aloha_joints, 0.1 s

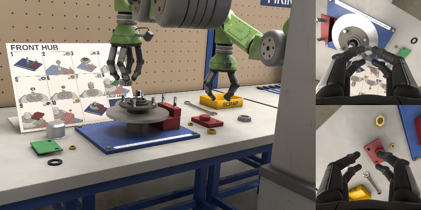R joints 15 -10 53 64 128 137 54, 483 -306 109, 0 0 -100, 52 86 0, 37, tips 18 -26 147, 18 26 147, -18 26 147, -18 -26 147. L joints -17 -9 88 26 48 -132 -4, 512 62 195, 0 0 -100, -35 94 0, 16, tips 19 15 145, 18 -17 146, -18 -15 146, -18 16 146. Torso joints 842. Base. Camera -394 571 364, 80 -55 -24, -56 -83 5
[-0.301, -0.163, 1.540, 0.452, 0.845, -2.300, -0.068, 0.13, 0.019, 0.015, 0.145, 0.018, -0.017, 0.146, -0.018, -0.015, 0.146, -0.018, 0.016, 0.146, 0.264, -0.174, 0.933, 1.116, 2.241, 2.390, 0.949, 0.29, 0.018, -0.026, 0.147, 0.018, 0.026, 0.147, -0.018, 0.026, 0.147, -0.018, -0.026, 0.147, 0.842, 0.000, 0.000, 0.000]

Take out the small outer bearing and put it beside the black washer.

[-0.201, -0.303, 1.578, 0.525, 0.818, -2.262, -0.088, 0.01, 0.018, 0.005, 0.141, 0.018, 0.001, 0.138, -0.018, 0.002, 0.138, -0.018, -0.001, 0.138, 0.264, -0.173, 0.932, 1.115, 2.242, 2.388, 0.950, 0.30, 0.018, -0.027, 0.147, 0.018, 0.027, 0.147, -0.018, 0.026, 0.147, -0.018, -0.026, 0.147, 0.842, 0.000, 0.000, 0.000]
